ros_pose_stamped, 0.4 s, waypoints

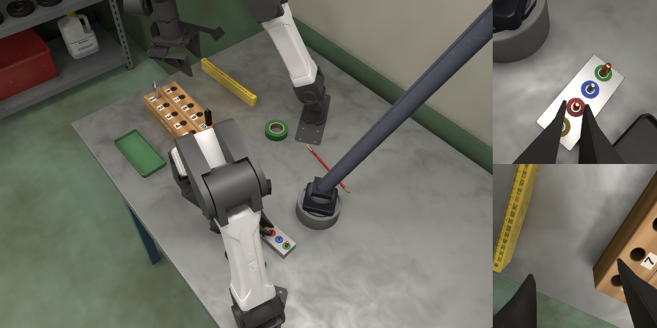R 398 -297 117, -6 -3 -100, -6 100 -3, 75. L 96 93 34, -67 -5 -74, 1 100 -7, 17. Camera 22 531 833, 17 -59 -79, -96 -27 0
right_pose: {position: {x: 0.3984, y: -0.2971, z: 0.1172}, orientation: {x: 0.028, y: -0.999, z: 0.015, w: 0.030}}
right_gripper: {position: 0.0750}
left_pose: {position: {x: 0.0962, y: 0.0931, z: 0.0344}, orientation: {x: -0.015, y: -0.933, z: 0.031, w: 0.358}}
left_gripper: {position: 0.0167}

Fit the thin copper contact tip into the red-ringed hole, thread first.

left_pose: {position: {x: 0.1270, y: 0.0859, z: 0.0521}, orientation: {x: -0.025, y: -0.942, z: 0.043, w: 0.332}}
